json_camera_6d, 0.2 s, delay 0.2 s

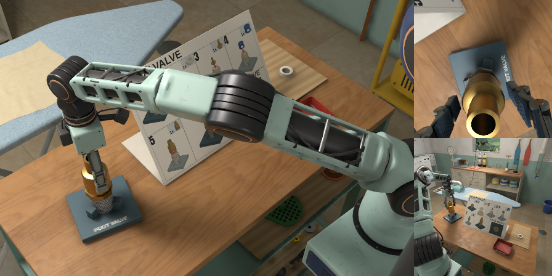R -252 75 1185, -1 66 76, 45 68 -58, 76. Base. Camera 1097, 1 -66 -75
{"arm": {"position": [-0.252, 0.075, 1.185], "rotation": [0.893, -0.335, 0.299, 0.449, 0.677, -0.583], "gripper": 0.076}, "base": [0.000, 0.000, 0.000]}

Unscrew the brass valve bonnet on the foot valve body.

{"arm": {"position": [-0.252, 0.076, 1.185], "rotation": [0.898, -0.326, 0.296, 0.441, 0.681, -0.585], "gripper": 0.036}, "base": [0.000, 0.000, 0.000]}
